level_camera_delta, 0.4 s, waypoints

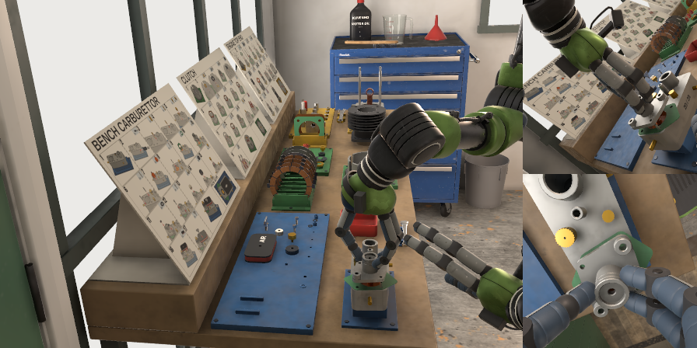R 156 500 849, 3 100 0, 86 -2 -50, 18, tips 0 -18 145, 12 16 146, -12 17 147. L 236 445 735, -56 -6 82, 50 76 40, 126, tips 0 75 145, 12 -74 147, -12 -74 147. Base. Camera 608, -2 37 93, 100 6 0

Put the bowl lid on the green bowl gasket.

R500514500500500500485t500509497i500493498m500492497 L500500500500500500500 B500500500
